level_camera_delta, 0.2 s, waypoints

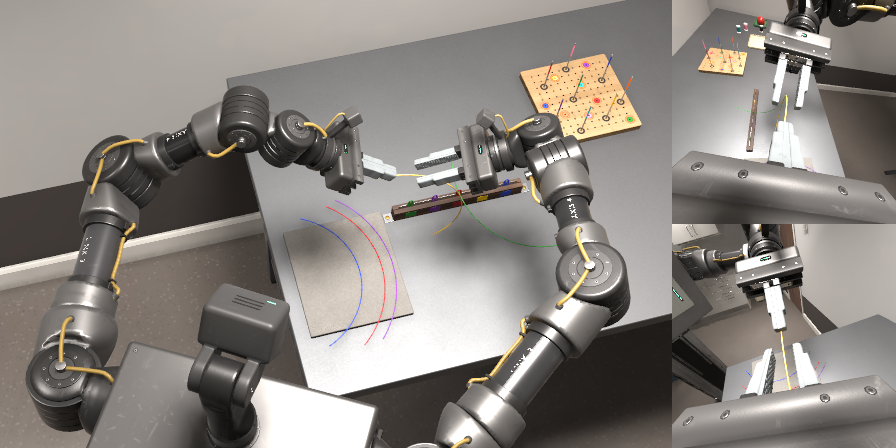R 176 1414 914, -93 37 -7, -8 0 100, 26. L 114 1407 909, 82 56 6, 8 0 -100, 0. Base. Camera 2483, 2 87 50, 100 -2 0

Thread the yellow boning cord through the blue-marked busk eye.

R500500500500500499500 B500500500
